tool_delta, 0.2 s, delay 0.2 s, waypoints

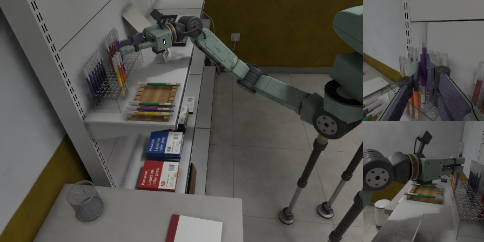R -203 355 724, -83 0 -55, -55 1 83, 11. Base. Camera 728, -5 68 74, 100 7 0

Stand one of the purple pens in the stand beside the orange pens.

R492500503500499501497 B500500500
